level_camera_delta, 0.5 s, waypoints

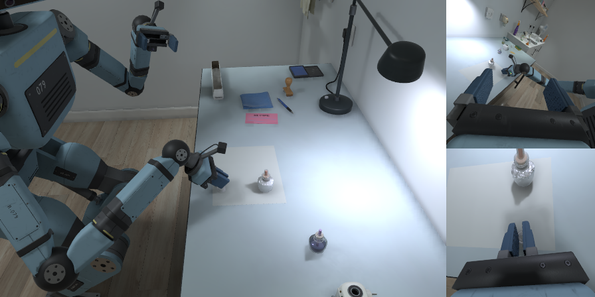R -32 698 754, 70 71 11, 16 0 -99, 11. L -221 398 1086, 47 7 -88, -84 -27 -47, 94. Camera 739, -2 61 79, 100 4 0

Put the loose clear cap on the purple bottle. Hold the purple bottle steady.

R498498499500500500529 L501501498500500502500
